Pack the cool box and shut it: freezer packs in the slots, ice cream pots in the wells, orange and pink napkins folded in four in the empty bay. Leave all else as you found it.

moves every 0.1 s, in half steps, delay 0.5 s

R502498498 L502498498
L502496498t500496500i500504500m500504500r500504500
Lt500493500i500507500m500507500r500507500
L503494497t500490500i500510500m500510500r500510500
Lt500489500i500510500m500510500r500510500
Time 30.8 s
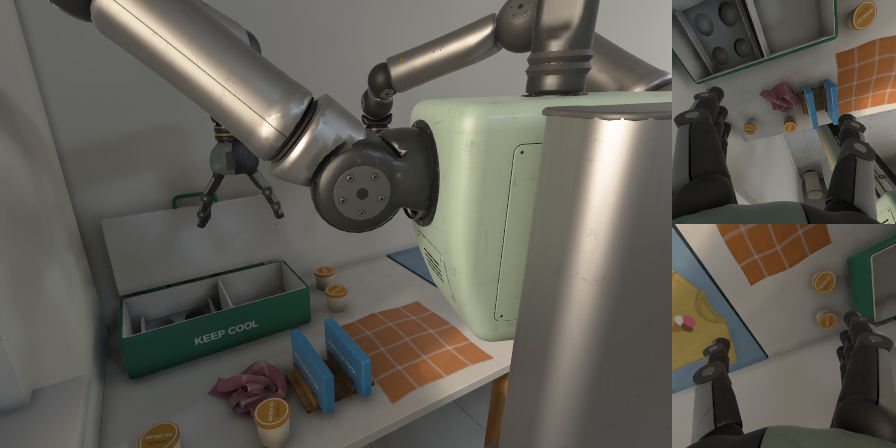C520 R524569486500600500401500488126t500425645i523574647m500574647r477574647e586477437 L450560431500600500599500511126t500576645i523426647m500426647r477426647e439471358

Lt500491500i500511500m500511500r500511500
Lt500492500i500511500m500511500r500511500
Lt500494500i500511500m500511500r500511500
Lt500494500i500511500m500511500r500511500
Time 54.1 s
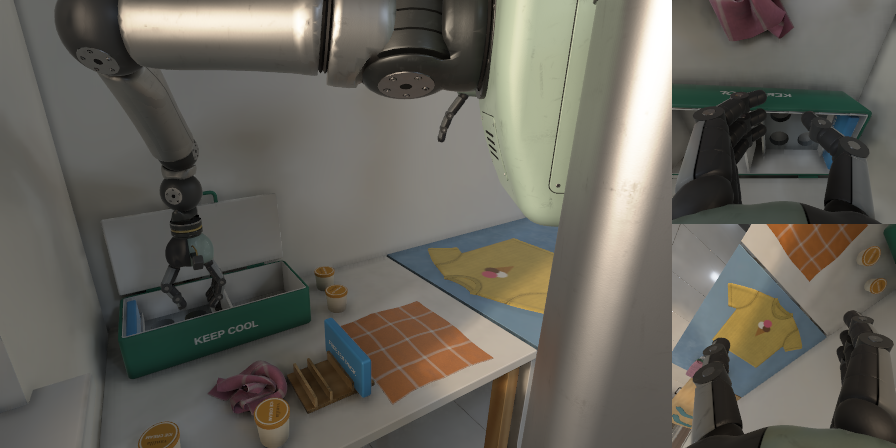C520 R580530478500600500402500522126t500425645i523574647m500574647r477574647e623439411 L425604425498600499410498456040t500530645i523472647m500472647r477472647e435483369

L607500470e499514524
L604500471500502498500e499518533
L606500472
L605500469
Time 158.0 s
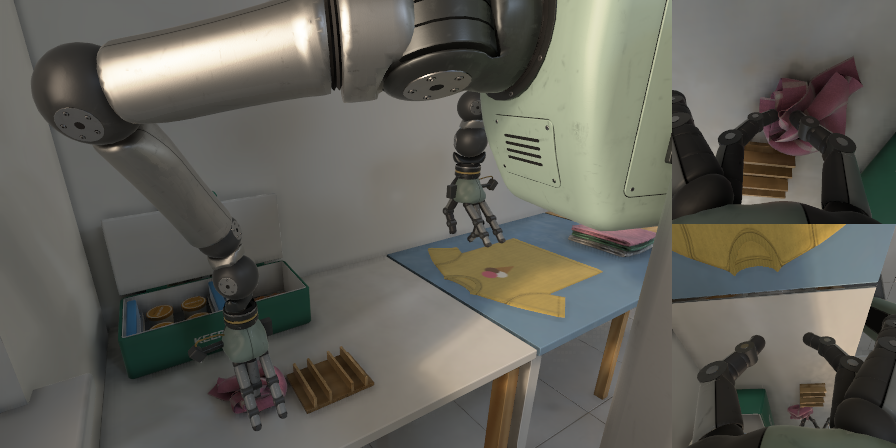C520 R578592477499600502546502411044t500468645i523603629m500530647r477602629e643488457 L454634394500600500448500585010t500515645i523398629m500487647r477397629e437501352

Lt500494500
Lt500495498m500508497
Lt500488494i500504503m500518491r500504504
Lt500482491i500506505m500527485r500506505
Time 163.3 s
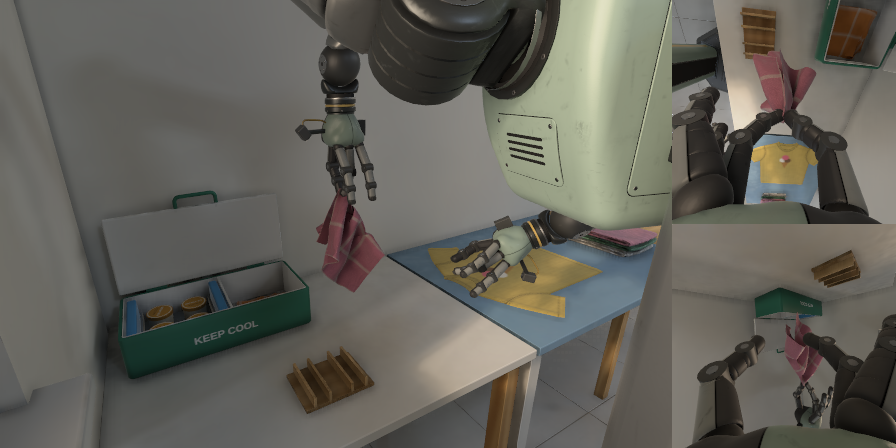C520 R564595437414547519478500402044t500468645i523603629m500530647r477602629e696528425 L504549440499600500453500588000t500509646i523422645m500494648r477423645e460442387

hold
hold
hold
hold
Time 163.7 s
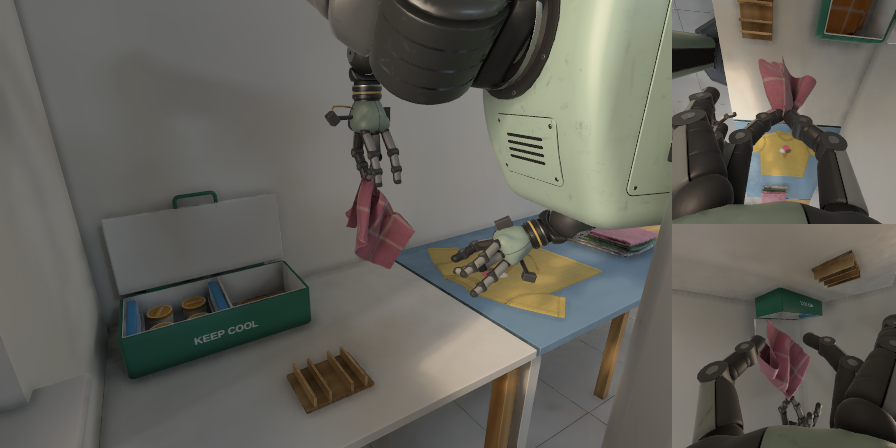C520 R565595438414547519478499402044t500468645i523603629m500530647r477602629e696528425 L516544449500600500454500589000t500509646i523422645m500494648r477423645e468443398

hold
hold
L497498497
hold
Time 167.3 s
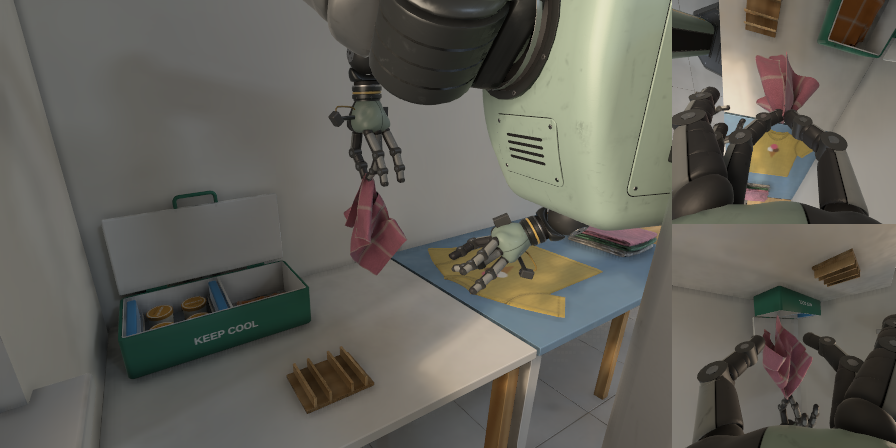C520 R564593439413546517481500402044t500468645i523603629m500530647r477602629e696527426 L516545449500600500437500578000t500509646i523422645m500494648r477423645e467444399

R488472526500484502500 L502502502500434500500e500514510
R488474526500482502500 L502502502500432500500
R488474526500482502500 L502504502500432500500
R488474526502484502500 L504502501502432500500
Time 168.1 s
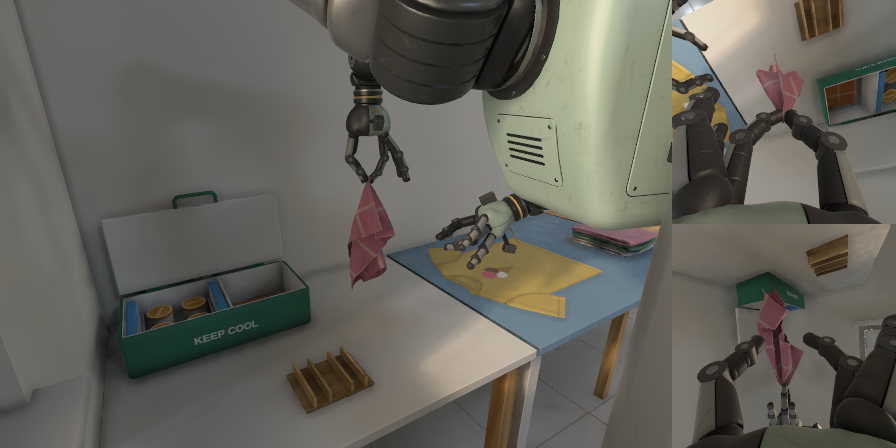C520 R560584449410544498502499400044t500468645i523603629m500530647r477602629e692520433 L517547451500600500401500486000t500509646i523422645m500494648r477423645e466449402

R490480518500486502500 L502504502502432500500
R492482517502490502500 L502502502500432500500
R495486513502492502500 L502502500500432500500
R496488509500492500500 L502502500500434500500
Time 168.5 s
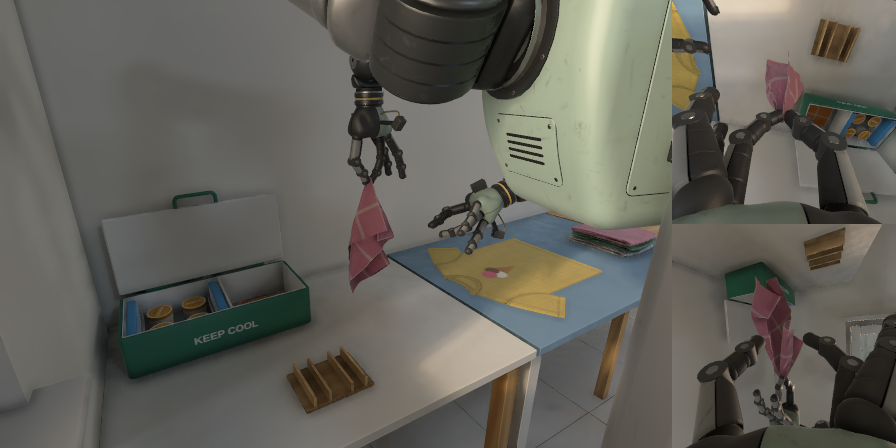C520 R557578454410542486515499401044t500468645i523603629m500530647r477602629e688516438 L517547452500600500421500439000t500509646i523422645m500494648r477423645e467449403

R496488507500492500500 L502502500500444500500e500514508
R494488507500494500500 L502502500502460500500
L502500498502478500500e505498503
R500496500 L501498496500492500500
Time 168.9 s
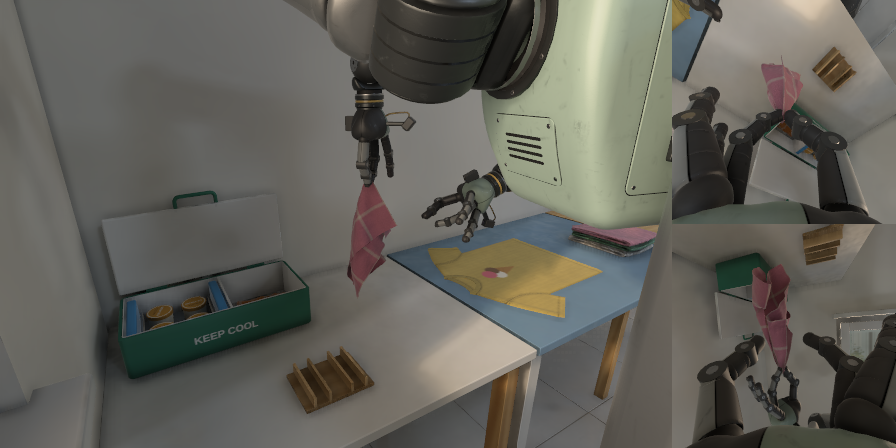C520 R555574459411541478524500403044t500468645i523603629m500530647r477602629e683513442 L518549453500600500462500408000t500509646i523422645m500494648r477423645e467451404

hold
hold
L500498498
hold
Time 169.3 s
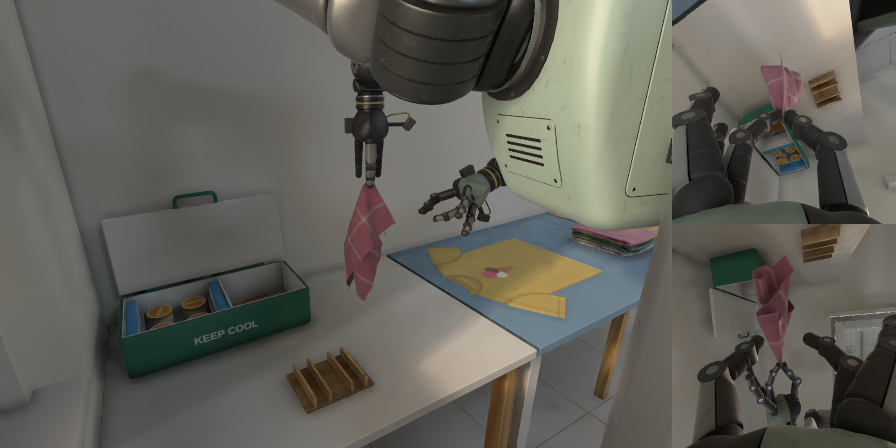C520 R554572461413541473529500404044t500468645i523603629m500530647r477602629e680512444 L518549454500600500498500400000t500508646i523422645m500494648r477423645e467453405

hold
hold
hold
hold
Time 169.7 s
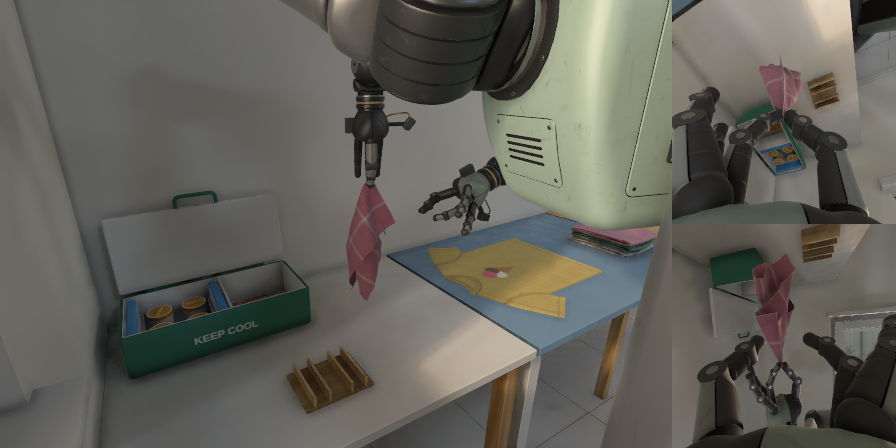C520 R554572461413541473529500404044t500468645i523603629m500530647r477602629e680511445 L518549453500600500499500400000t500508646i523422645m500494648r477423645e467452405

hold
hold
hold
hold
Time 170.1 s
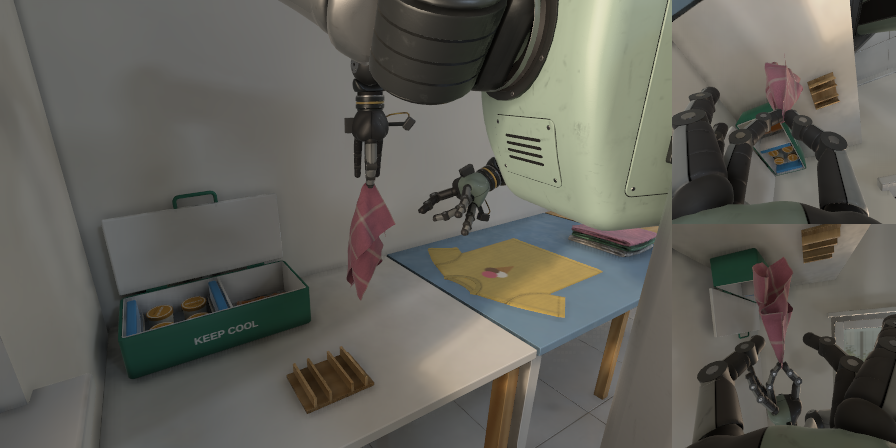C520 R554572461413541473529500404044t500468645i523603629m500530647r477602629e680511445 L518549454500600500499500400000t500508646i523422645m500494648r477423645e467452405

hold
hold
hold
hold
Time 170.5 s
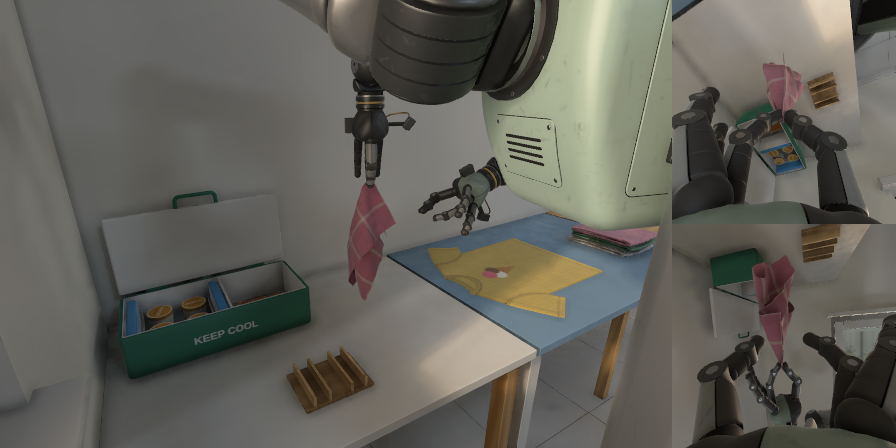C520 R554572461413541473529500404044t500468645i523603629m500530647r477602629e680511445 L518549454500600500499500400000t500508646i523422645m500494648r477423645e468452405

hold
hold
hold
hold
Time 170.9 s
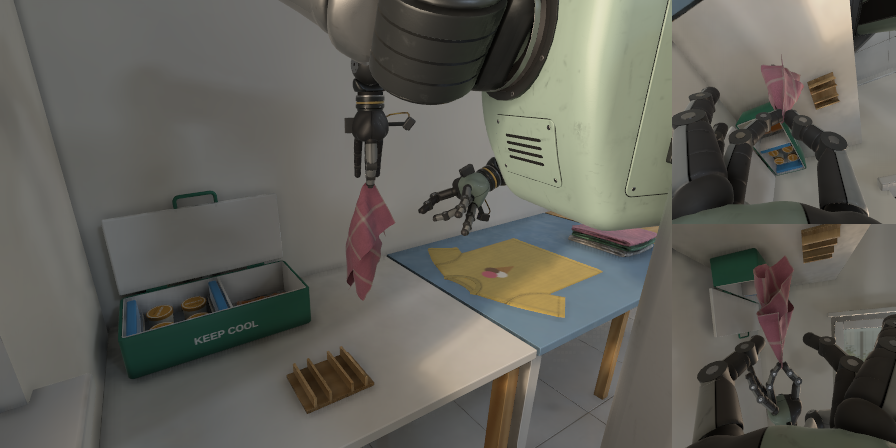C520 R554572461413541473529500404044t500468645i523603629m500530647r477602629e680511445 L518549454500600500499500400000t500508646i523422645m500494648r477423645e468452405

hold
hold
hold
R479506493497502516500t500502500m500498500
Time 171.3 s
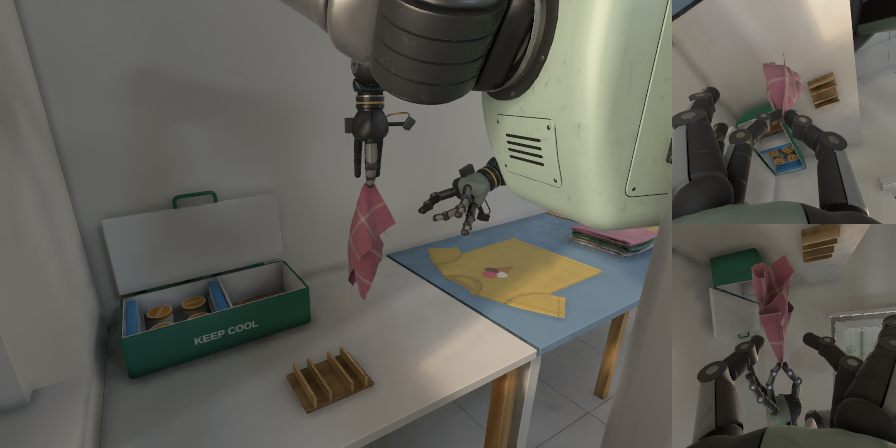C520 R554572461413541473529500404044t500468645i523603629m500530647r477602629e680511445 L518549454500600500499500400000t500508646i523422645m500494648r477423645e468452405

R456514486491504533500t500505500m500495500
R441520481486504544500
R435520480488506547500t500505500m500495500e445596480
R439516481493506531500t500505500m500495500
R445508482497502512500t500502500m500498500
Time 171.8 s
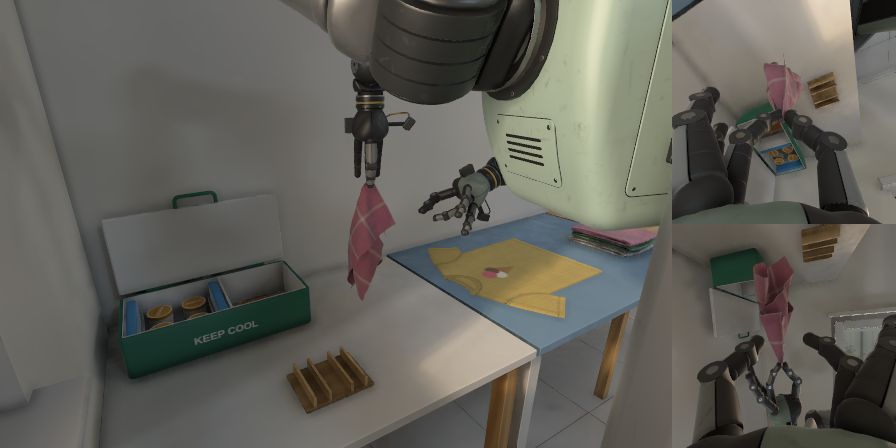C520 R553572461412539474529500404044t500468645i523603629m500530647r477602629e680511445 L518549453500600500499500400000t500508646i523422645m500494648r477423645e468452405

R454502486t500507498i500497502m500490497r500499501
R466500489t500502500i500501500m500498500r500501500
R481500492t500506498i500499501m500493498r500499501
Rt500500501i500502499m500503502r500501500
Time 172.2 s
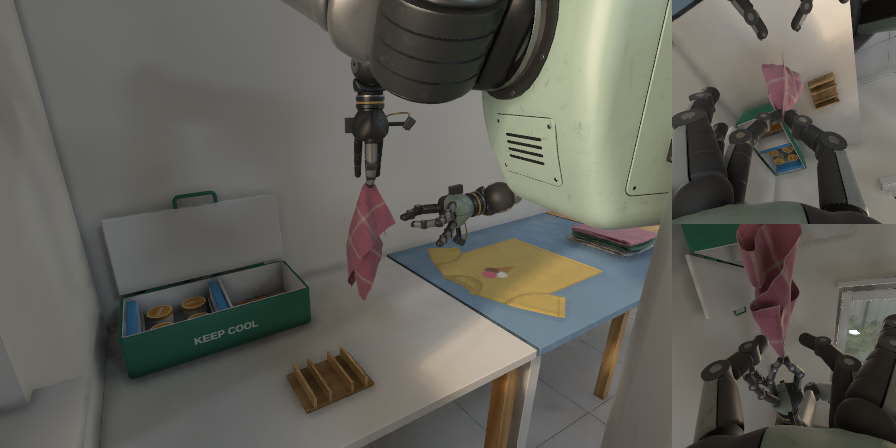C520 R540576458404509474526500403034t500473645i523603629m500525646r477602629e673528441 L518549454500600500499500400000t500508646i523422645m500494648r477423645e467452405

Rm500502501
hold
hold
hold
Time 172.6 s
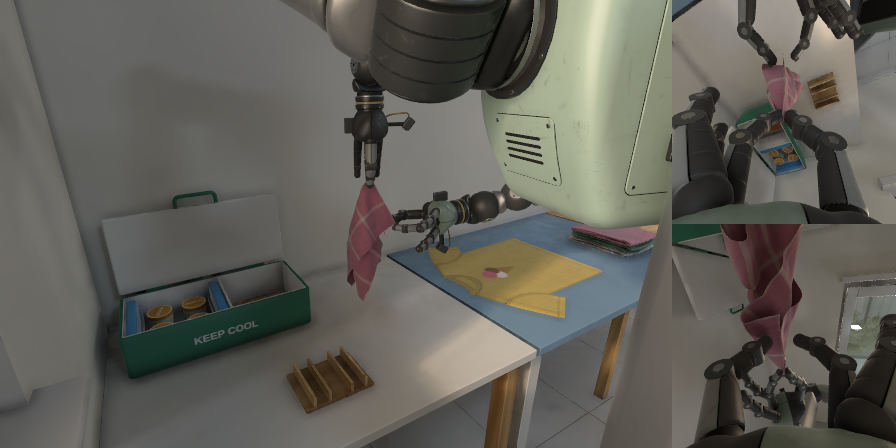C520 R531577455404507474526500403023t500478644i523601630m500519645r477603629e665534441 L518549453500600500499500400000t500508646i523422645m500494648r477423645e468452405

hold
hold
hold
R497498495
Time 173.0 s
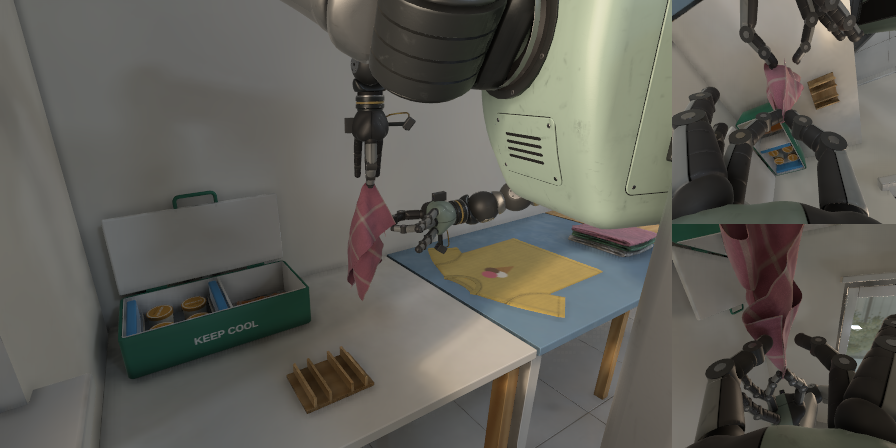C520 R531577455404507474526500403025t500478645i523603629m500520646r477603629e664534441 L518549453500600500499500400000t500508646i523422645m500494648r477423645e467452405

R493498494t500502500m500499500
Rt500506500m500495500
hold
Rt500506500m500495500
Rt500506500m500495500
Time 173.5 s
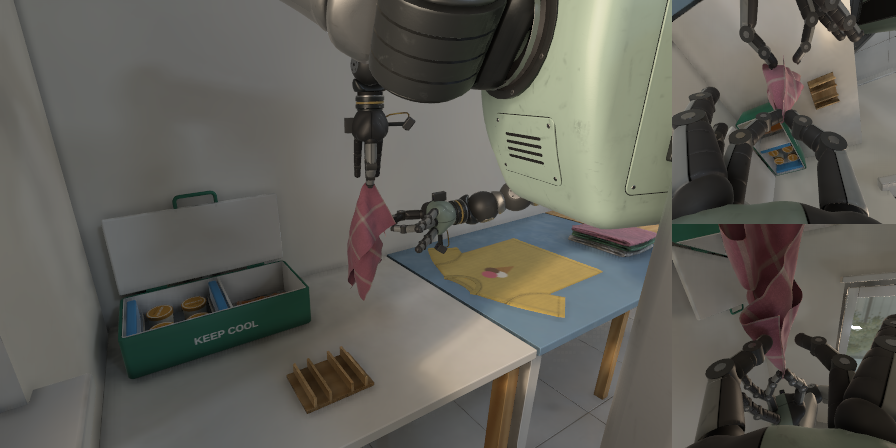C520 R531577455404507474526500403025t500477645i523603629m500520646r477603629e664534441 L518549454500600500499500400000t500508646i523422645m500494648r477423645e467452405

Rt500506500m500495500
Rt500506500m500495500
Rt500506500m500495500
Rt500506500m500495500
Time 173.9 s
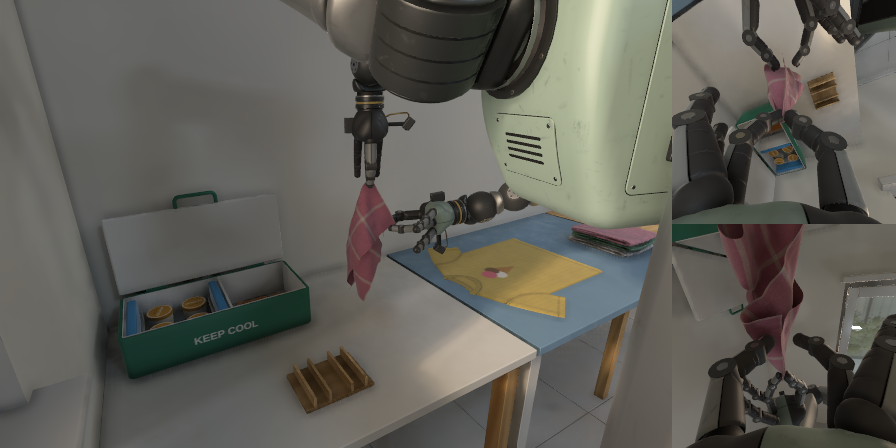C520 R530577455404507475526500403018t500481645i523603629m500517646r477603629e663534441 L518549453500600500499500400000t500508646i523422645m500494648r477423645e467452405

Rt500506500m500495500
Rt500506500m500495500
Rt500506499m500494499
Rt500506499m500493499
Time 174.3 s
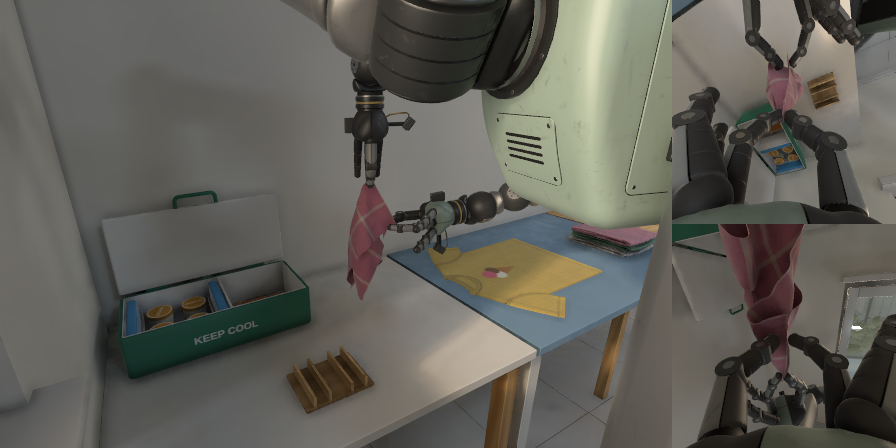C520 R530577455404507475526500403006t500487645i523603629m500512647r477603629e663534441 L518549453500600500499500400000t500508646i523422645m500494648r477423645e467452405

Rt500505498m500493497r500499501
Rt500512494i500498502m500483492r500496504
Rt500518491i500494505m500475486r500494505
Rt500520490i500493506m500471484r500494505
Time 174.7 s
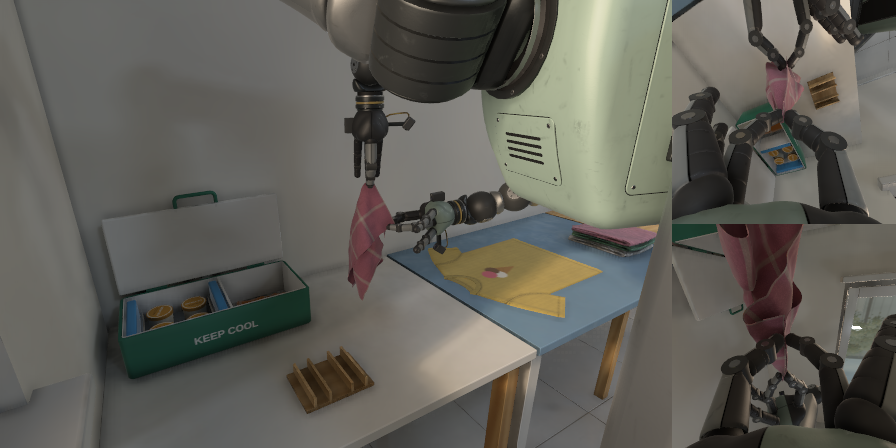C520 R530577455404507474526500403000t500492646i523603629m500509648r477603629e663534441 L518549453500600500499500400000t500508646i523422645m500494648r477423645e467452405

Ri500493505m500472484r500494505
Ri500494505r500494505
Ri500493505r500494505
Ri500493504r500494504
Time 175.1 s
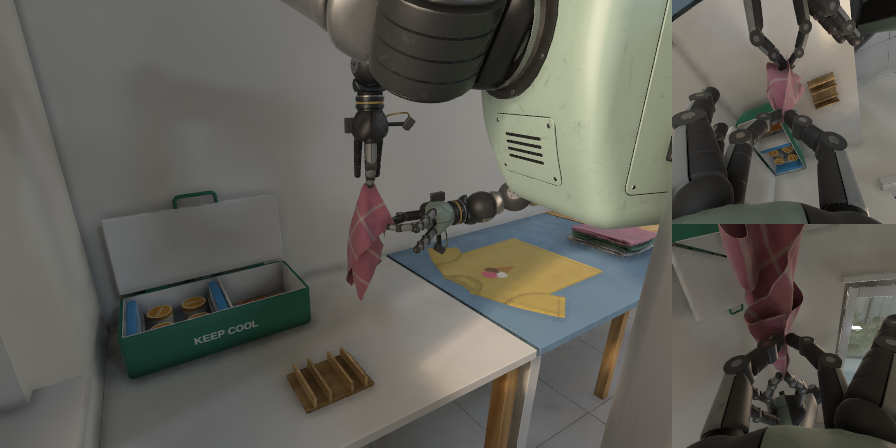C520 R530577455404507475526500403000t500493646i523602629m500509648r477602629e663534441 L518549453500600500499500400000t500508646i523422645m500494648r477423645e467452405

Ri500496503r500496503
Rr500497502
Ri500503498r500497502
Rr500499501
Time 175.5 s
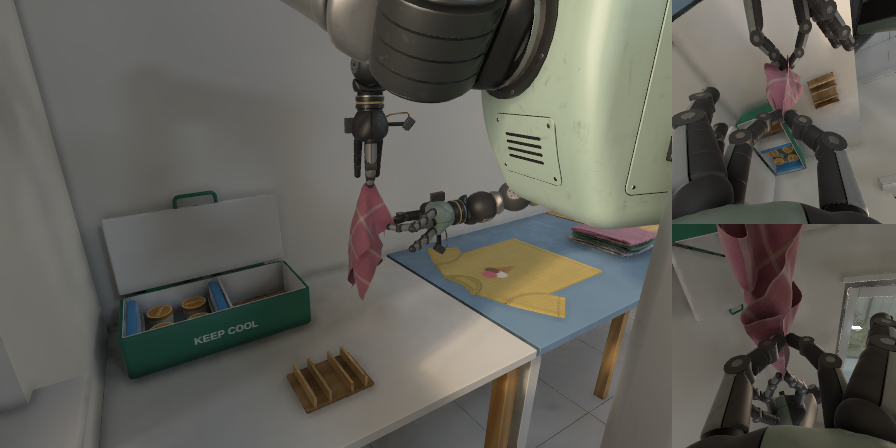C520 R530577455404507475526500403000t500494646i523594636m500508648r477595635e663534441 L518549453500600500499500400000t500508646i523422645m500494648r477423645e467452405

R502496498500500498500r500499500 L499498496
R506488499502500492500i500499500 L491496492503498497500
R512474503503500484500r500501500 L483496484504498491500
R519452508504502470500i500497501 L472498476508496481500
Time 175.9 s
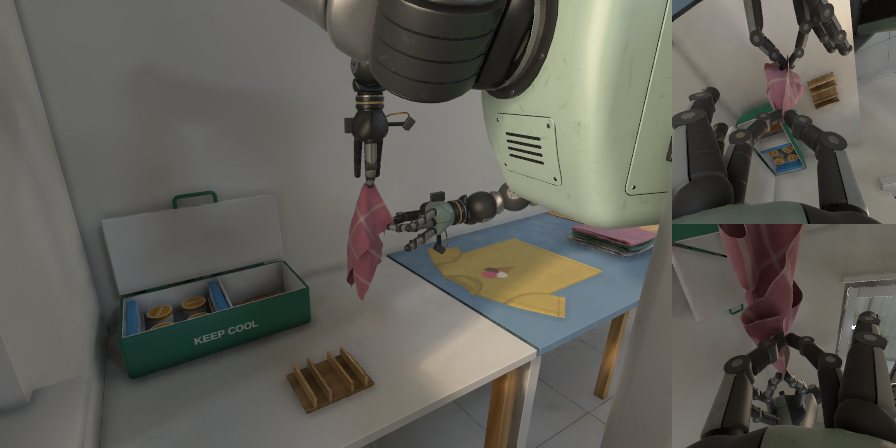C520 R530577455404507475526500403000t500494646i523587641m500508648r477590640e663534441 L518549453500600500499500400000t500508646i523422645m500494648r477423645e467452405

R522438511507500459500i500495503 L469504471514496474500e425532419
R524432511510500451500i500494503r500501499 L479508475515494470500e432532416
R524434511509502449500i500494503r500498501 L494510482515494468500e446532425
R524438513509502449500i500497502r500496502 L506510493515494466500e455536433
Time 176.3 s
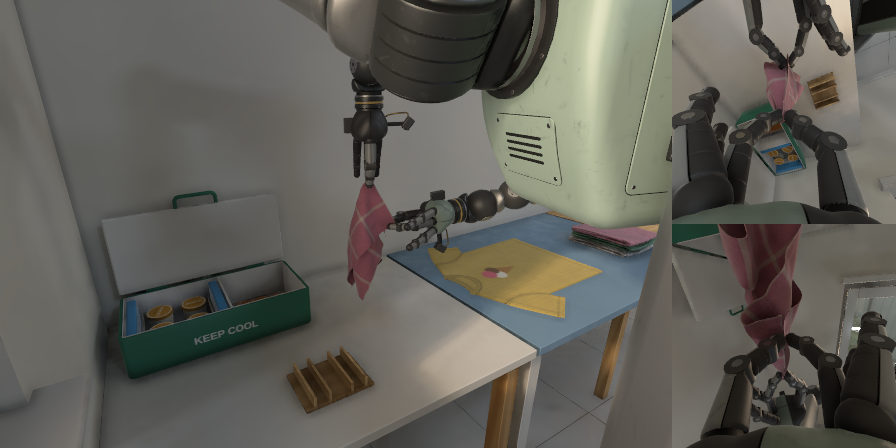C520 R530576455404509474526500403000t500494646i523588640m500508648r477585642e664533442 L517549453501600501500501400000t500508646i523422645m500494648r477423645e466452404

R520444510509502447500i500497501r500496502 L513508499513494466500e462544441
R516450510509502447500t500519490r500496502 L514508501513494468500e467546446
R513456507511502447500i500499500r500496502 L513512499513494468500e476540452
R507460504511502447500i500499500r500496502 L515518499513494466500e481536457
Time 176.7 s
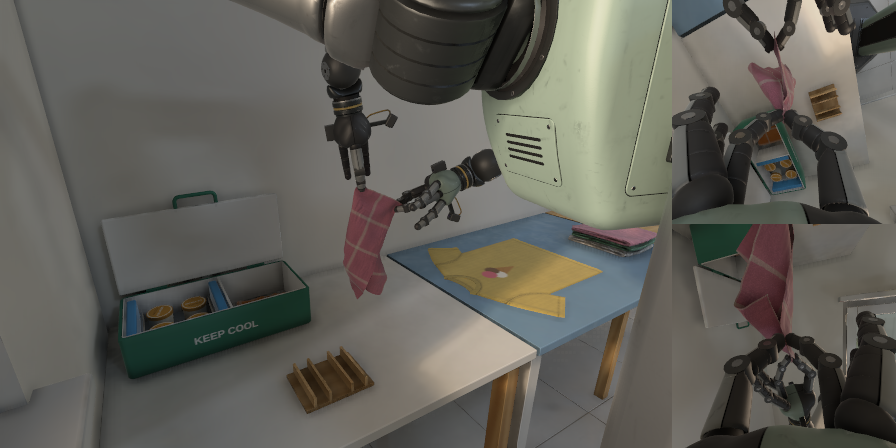C520 R535565457410537477524498403000t500494646i523584643m500508648r477588640e670514449 L512550448518598509504509400000t500508646i523422645m500494648r477423645e452458387

R506466501511504447500 L518524502513494466500e483540466
R502472500511504447500r500497501 L522534505513494466500e486540479
R500478502511504449500 L525542507513496468500e496534501
R498484500510504451500r500498501e370430468 L532552513513496470500e502520529
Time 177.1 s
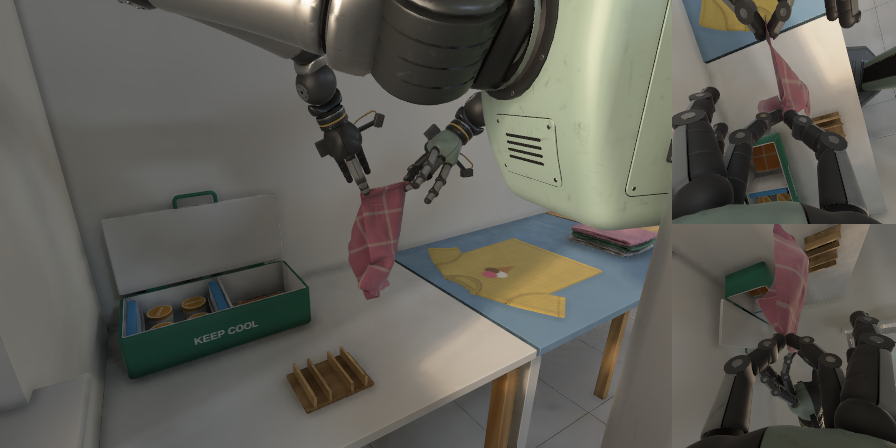C520 R539553460431570482520496402000t500494646i523579645m500508648r477584643e662490455 L514552448541589520511517402000t500508646i523422645m500494648r477423645e443467373

R497488497511504457500e376438457 L537554516512496472500e511512553
R497492497509504469500e402454459 L534540513509496479500e514506558
R500496498504502480500e439474471 L525526507504498489500t500483491m500528484r500499500e513504546
L516512503t500493495i500493497m500515490r500493497e508502528
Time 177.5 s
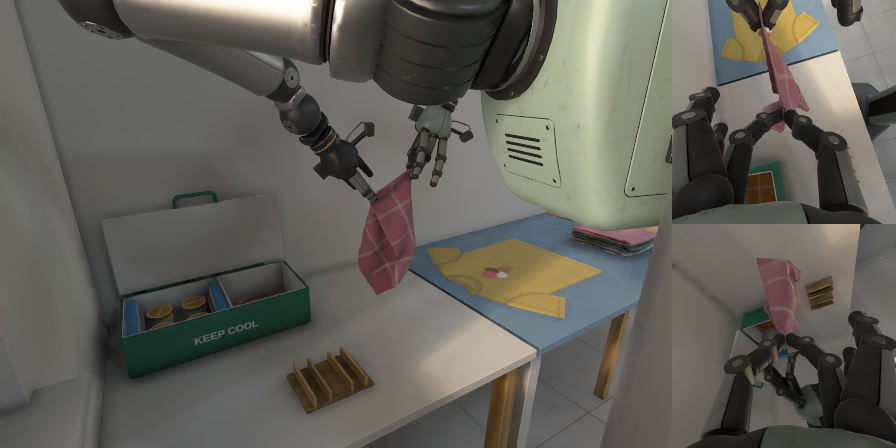C520 R541546461463592491516497401000t500494646i523578645m500508648r477580644e641468455 L518557450561573531521523405000t500508646i523422645m500494648r477423645e439475365

R507496497502500498500 Lt500511499i500486492m500492497r500482491e504504511
Lt500522499i500482489m500478498r500477485
Lt500524500m500475499
L502498498500500500500t500517500i500490493m500481501
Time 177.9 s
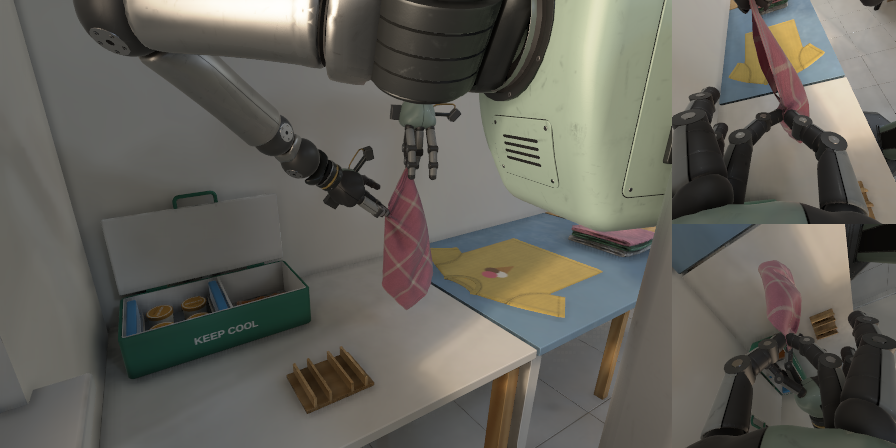C520 R540545461493600499513499401000t500494646i523578645m500508648r477578645e617455447 L525567453574556538528525407000t500508646i523422645m500494648r477423645e440478374

Lt500508500i500493495m500492500r500496496
Li500494495
L503498497
L497498493r500499500e502496502
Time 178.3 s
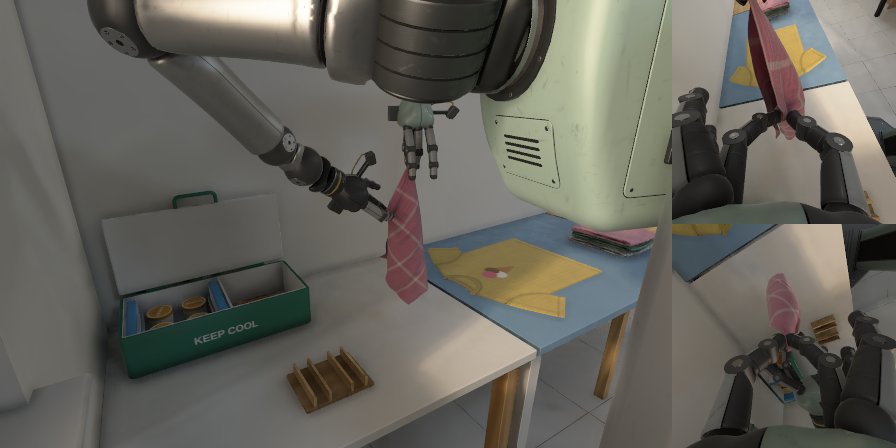C520 R541544461497600500512500401000t500494646i523578645m500509648r477578645e614454445 L526569454574555538529525408010t500516645i523411639m500488646r477407637e441478376

L488498489r500500501e500488498
L473498484r500500501e497486485
L460498477e494494472
L453498472e488504452
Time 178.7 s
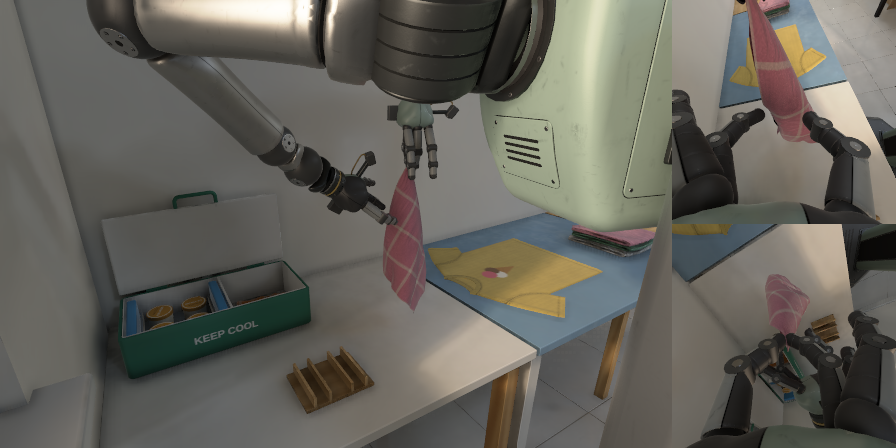C520 R540544461497600500512500401000t500494646i523578645m500509648r477578645e614454445 L526569454575555538529525408044t500531645i523399631m500470646r477398629e441479376

L453498472r500499499e488508450
L462498476
L475498484
L490498492
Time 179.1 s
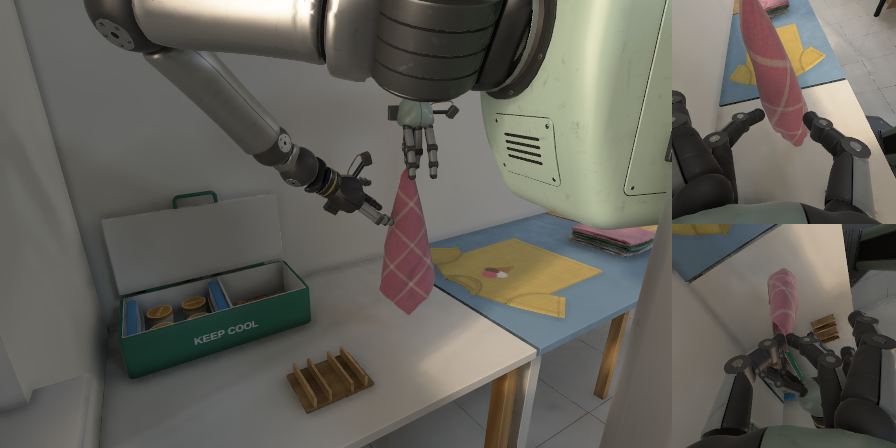C520 R540544461497600500512500401000t500494646i523578645m500509648r477578645e614454445 L523569452575555538529525408044t500532645i523398629m500470646r477397629e441477374

hold
hold
hold
hold
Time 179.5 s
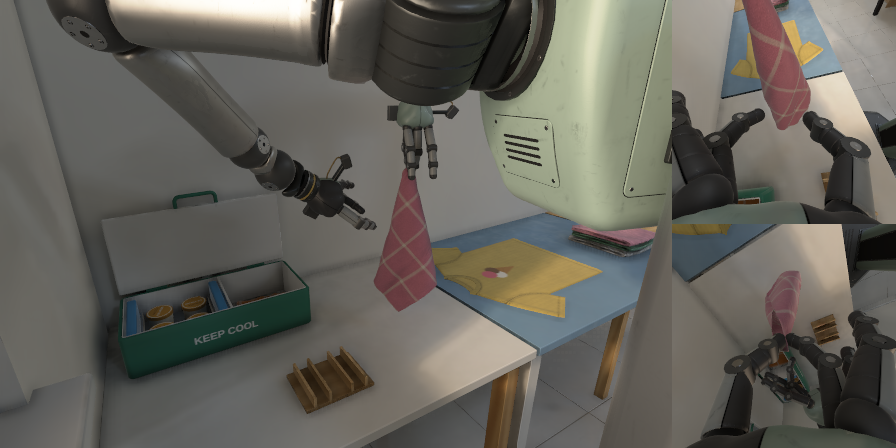C520 R540544461497600500512500401000t500494646i523578645m500509648r477578645e614454445 L513568447574554539529526408044t500532645i523398629m500470646r477399631e438478363

hold
R503498497
hold
L504496499
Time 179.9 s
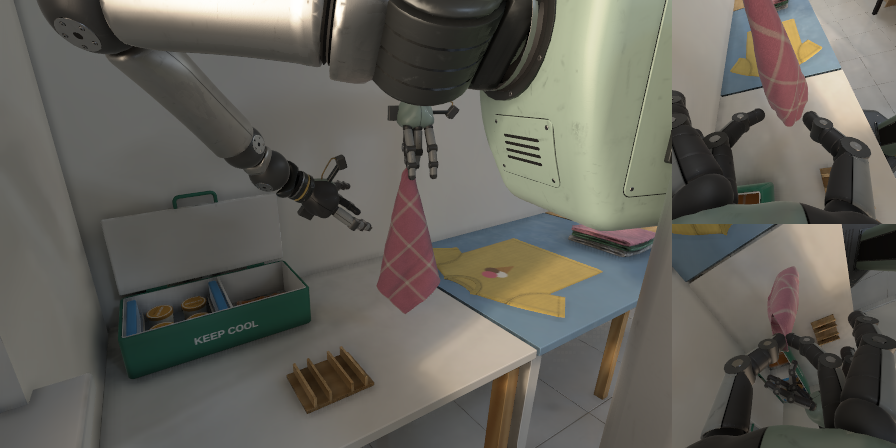C520 R540544461497600500512500401000t500494646i523578645m500509648r477578645e614454445 L511569446574555538529525408044t500532645i523398629m500470646r477399631e438478361

hold
L503498497
hold
hold
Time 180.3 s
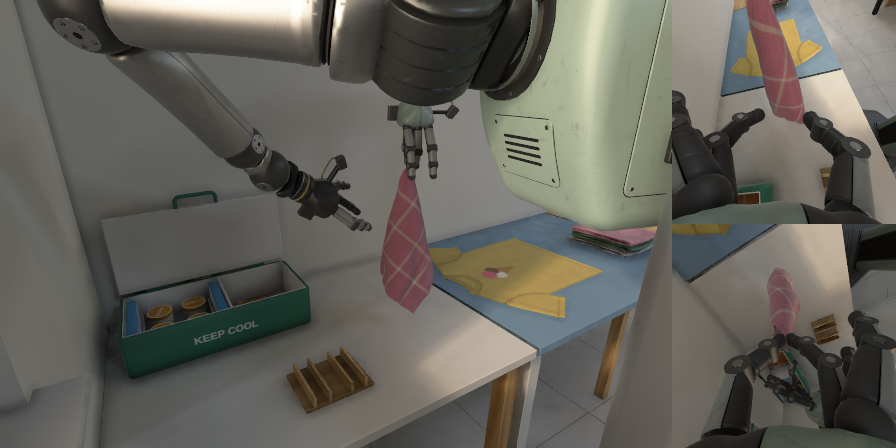C520 R540544461497600500512500401000t500494646i523578645m500509648r477578645e614454445 L511569446574555538529525408044t500532645i523398629m500470646r477399631e438478361

hold
hold
hold
hold
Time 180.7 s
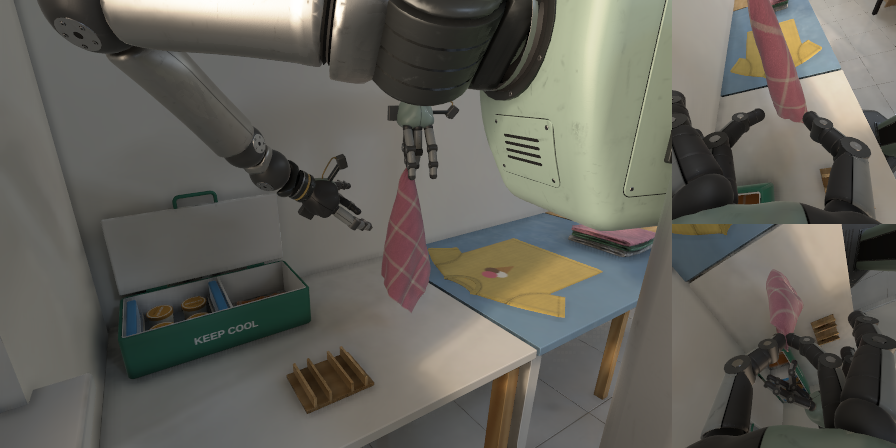C520 R540544461497600500512500401000t500494646i523578645m500509648r477578645e614454445 L511568446574555538529525408044t500532645i523398629m500470646r477399631e438478361

hold
hold
hold
hold
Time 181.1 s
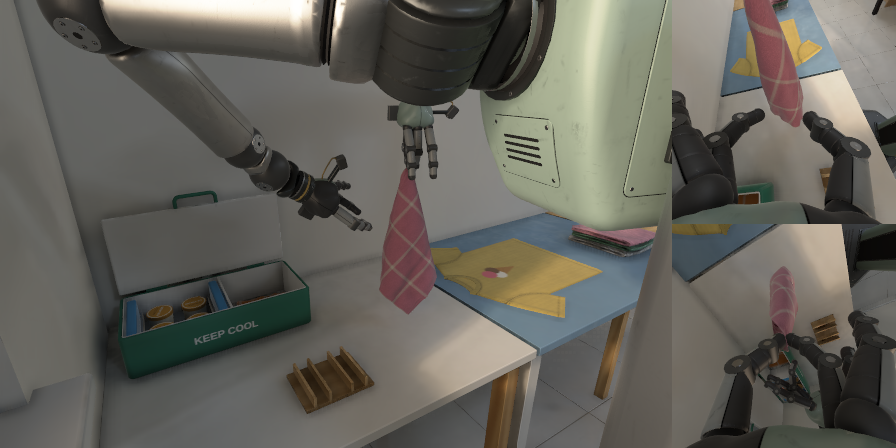C520 R540544461497600500512500401000t500494646i523578645m500509648r477578645e614454445 L511568446574555538529525408044t500532645i523398629m500470646r477399631e438478361

hold
hold
hold
hold
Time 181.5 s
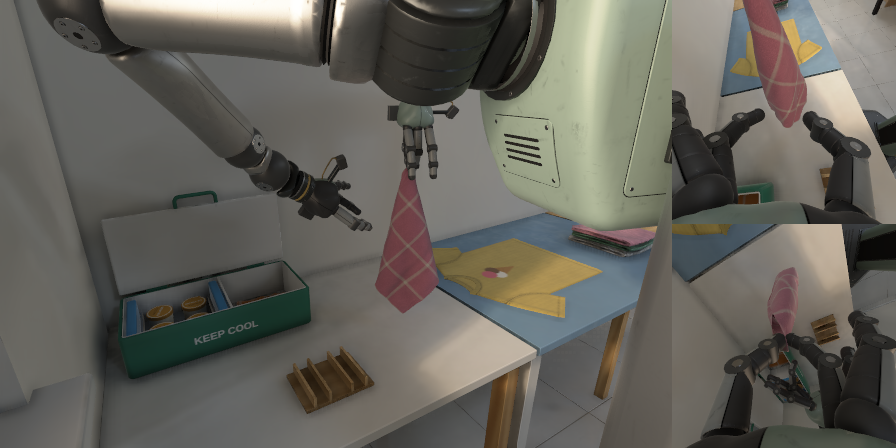C520 R540544461497600500512500401000t500494646i523578645m500509648r477578645e614454445 L511568446574555538529525408044t500532645i523398629m500470646r477399631e438478361

hold
hold
hold
hold
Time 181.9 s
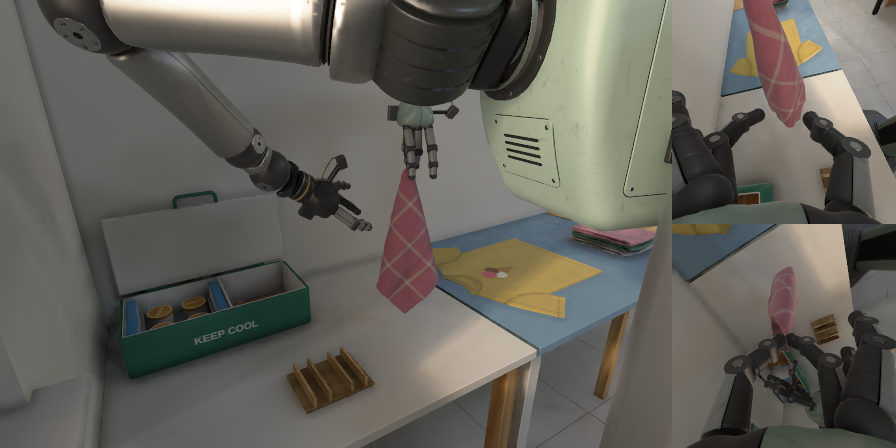C520 R540544461497600500512500401000t500494646i523578645m500509648r477578645e614454445 L511568446574555538529525408044t500532645i523398629m500470646r477399631e438478361

hold
hold
hold
hold
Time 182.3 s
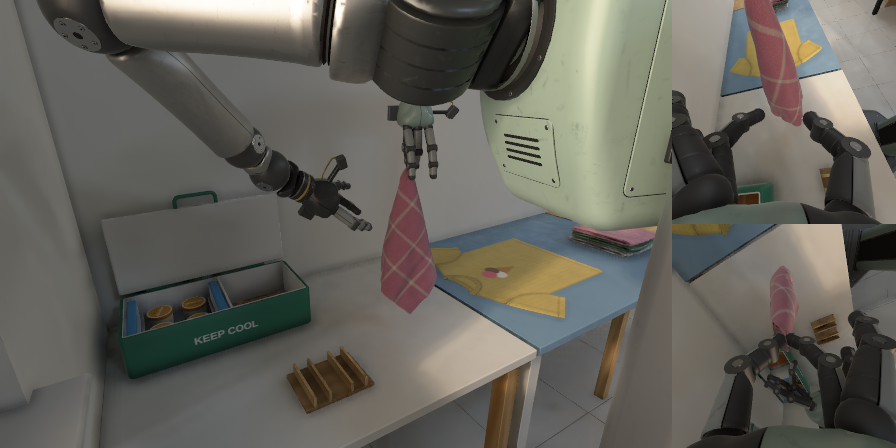C520 R540544461497600500512500401000t500494646i523578645m500509648r477578645e614454445 L511568446574555538529525408044t500532645i523398629m500470646r477399631e438478361

hold
hold
hold
hold
